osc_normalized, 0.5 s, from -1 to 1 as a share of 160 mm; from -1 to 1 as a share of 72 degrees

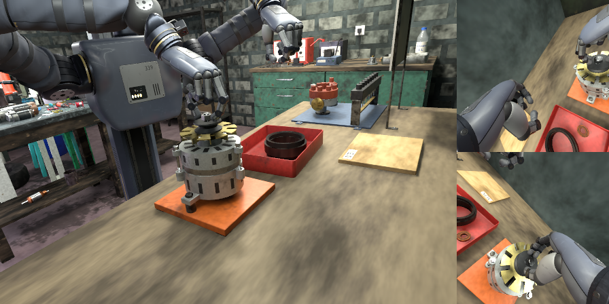R 515 -35 206, 0 -1 -100, 89 46 0, 27, tips 15 26 124, 24 67 125, 6 68 125, -10 40 66, -21 39 59. L 513 184 274, 1 0 -100, -97 25 -1, 7, tips 18 -32 107, 18 -63 108, 6 -43 74, -10 -40 66, -21 -39 60. Camera 1002 -344 345, -75 55 -37, 62 78 -9

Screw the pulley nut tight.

[0.003, 0.002, 0.004, -0.005, -0.001, 0.664, 0.44, 0.000, 0.000, 0.000, 0.000, 0.000, 0.000, 0.000, 0.000, 0.000, 0.000, 0.000, 0.000, 0.000, 0.000, 0.000, 0.000, 0.000, 0.000, 0.000, 0.000, 0.000, 0.87, 0.000, 0.000, 0.000, 0.000, 0.000, 0.000, 0.000, 0.000, 0.000, 0.000, 0.000, 0.000, 0.000, 0.000, 0.000]
